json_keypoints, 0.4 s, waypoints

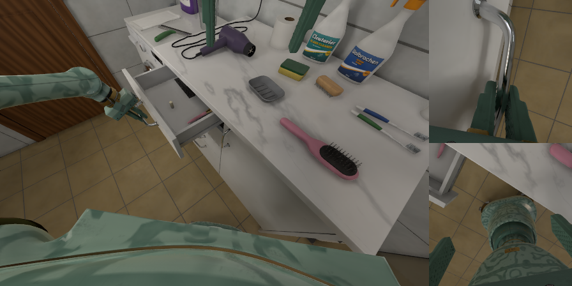R 413 -13 1165, 0 0 -100, 0 -100 0, 110. L 535 371 794, 19 -38 -91, -63 66 -41, 12. Camera 174 9 1265, 50 7 -86, 14 -99 0
{"right": {"points": [413.9, -12.7, 1285.3, 413.4, 52.3, 1165.3, 413.5, -77.7, 1165.2]}, "left": {"points": [511.4, 416.1, 902.8, 524.5, 381.2, 787.6, 544.6, 360.4, 800.5]}}

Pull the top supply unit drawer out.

{"right": {"points": [411.7, -12.1, 1285.9, 411.5, 52.9, 1165.9, 411.5, -77.1, 1165.9]}, "left": {"points": [476.4, 450.6, 903.2, 492.4, 411.7, 790.4, 505.4, 398.8, 798.5]}}
